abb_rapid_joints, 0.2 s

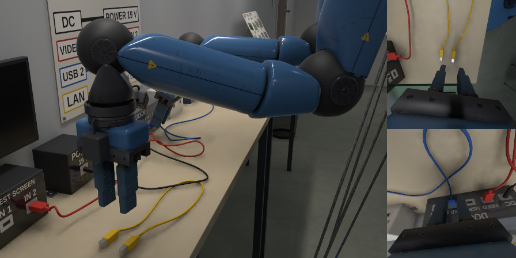R joints -15 12 82 -7 -70 16, 591 -105 53, 42 0 -91, 1 100 0, 27. L joints 27 8 99 0 -107 52, 441 396 96, 0 0 -100, -98 20 0, 30. Torso joints 801. Base. Camera 164 863 389, 30 -90 -33, -95 -32 0
T_ROB_R: MoveAbsJ [-15.0,12.0,82.3,-6.9,-70.2,16.4], vmax, fine, tool0;
T_ROB_R: g_MoveTo 26.7;
T_ROB_L: MoveAbsJ [26.6,8.3,98.8,0.0,-107.1,51.9], vmax, fine, tool0;
T_ROB_L: g_MoveTo 29.7;
Set_torso [801.4];
Set_base [0.0,0.0,0.0];

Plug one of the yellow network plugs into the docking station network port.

T_ROB_R: MoveAbsJ [-15.2,10.9,89.1,-6.8,-75.9,15.9], vmax, fine, tool0;
